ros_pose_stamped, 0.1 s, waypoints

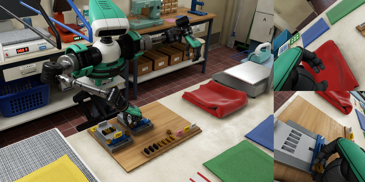R 529 -205 62, -3 0 -100, 23 97 -1, 15, tips 15 30 124, 24 56 125, 6 63 124, -10 41 58, -21 39 53. L 481 303 265, 1 0 -100, -100 0 -1, 24, tips 15 -28 124, 24 -66 125, 7 -66 125, -10 -40 66, -22 -39 60. Base. Camera 1347 -924 870, -64 59 -49, 67 74 2
right_pose: {position: {x: 0.5289, y: -0.2049, z: 0.0624}, orientation: {x: -0.116, y: -0.993, z: 0.002, w: 0.014}}
right_gripper: {position: 0.0146}
right_thumb: {thumb_x: 0.0152, thumb_y: 0.0297, thumb_z: 0.1238}
right_index: {index_x: 0.0239, index_y: 0.0557, index_z: 0.1248}
right_middle: {middle_x: 0.0060, middle_y: 0.0628, middle_z: 0.1245}
right_ring: {ring_x: -0.0097, ring_y: 0.0411, ring_z: 0.0578}
right_little: {little_x: -0.0211, little_y: 0.0394, little_z: 0.0531}
left_pose: {position: {x: 0.4806, y: 0.3032, z: 0.2647}, orientation: {x: -0.707, y: 0.707, z: -0.003, w: 0.004}}
left_gripper: {position: 0.0236}
left_thumb: {thumb_x: 0.0150, thumb_y: -0.0276, thumb_z: 0.1243}
left_index: {index_x: 0.0240, index_y: -0.0661, index_z: 0.1253}
left_middle: {middle_x: 0.0067, middle_y: -0.0663, middle_z: 0.1253}
left_ring: {ring_x: -0.0101, ring_y: -0.0399, ring_z: 0.0662}
left_little: {little_x: -0.0216, little_y: -0.0387, little_z: 0.0597}
base: {forward: 0.0000, left: 0.0000, turn_left: 0.000}

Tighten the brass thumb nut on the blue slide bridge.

right_pose: {position: {x: 0.5340, y: -0.2041, z: 0.0613}, orientation: {x: -0.513, y: -0.858, z: -0.002, w: 0.011}}
right_gripper: {position: 0.0006}
right_thumb: {thumb_x: 0.0153, thumb_y: 0.0447, thumb_z: 0.1198}
right_index: {index_x: 0.0219, index_y: 0.0487, index_z: 0.1228}
right_middle: {middle_x: 0.0060, middle_y: 0.0549, middle_z: 0.1216}
right_ring: {ring_x: -0.0106, ring_y: 0.0424, ring_z: 0.0560}
right_little: {little_x: -0.0210, little_y: 0.0404, little_z: 0.0518}
left_pose: {position: {x: 0.4816, y: 0.3033, z: 0.2640}, orientation: {x: -0.707, y: 0.707, z: -0.003, w: 0.004}}
left_gripper: {position: 0.0243}
left_thumb: {thumb_x: 0.0150, thumb_y: -0.0272, thumb_z: 0.1243}
left_index: {index_x: 0.0236, index_y: -0.0667, index_z: 0.1253}
left_ring: {ring_x: -0.0102, ring_y: -0.0399, ring_z: 0.0661}
left_little: {little_x: -0.0213, little_y: -0.0387, little_z: 0.0598}
base: {forward: 0.0001, left: 0.0000, turn_left: 0.000}
